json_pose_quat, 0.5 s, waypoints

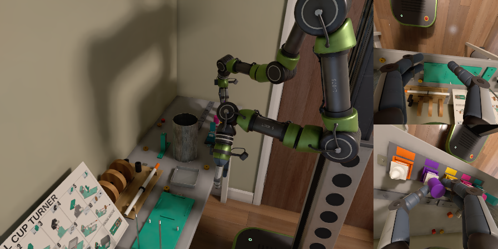R 430 -469 911, -13 23 -96, -43 87 26, 21, tips 0 -20 145, 12 18 146, -12 18 146. L 293 250 993, 0 0 -100, 0 100 0, 47, tips 0 33 145, 12 -31 147, -12 -31 147. Base. Camera 157 1104 1751, 25 -81 -53, -95 -30 2
{"right": {"position": [0.430, -0.469, 0.911], "rotation": [0.037, 0.225, -0.965, -0.128], "gripper": 0.021, "thumb": [0.000, -0.020, 0.145], "index": [0.012, 0.018, 0.146], "middle": [-0.012, 0.018, 0.146]}, "left": {"position": [0.293, 0.250, 0.993], "rotation": [0.001, -0.002, 1.000, 0.001], "gripper": 0.047, "thumb": [0.000, 0.033, 0.145], "index": [0.012, -0.031, 0.147], "middle": [-0.012, -0.031, 0.147]}, "base": [0.000, 0.000, 0.000]}

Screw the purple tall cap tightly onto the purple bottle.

{"right": {"position": [0.427, -0.468, 0.903], "rotation": [-0.037, -0.329, -0.936, -0.122], "gripper": 0.006, "thumb": [0.000, -0.009, 0.142], "index": [0.012, 0.009, 0.143], "middle": [-0.012, 0.010, 0.144]}, "left": {"index": [0.012, -0.032, 0.146], "middle": [-0.012, -0.032, 0.146]}}
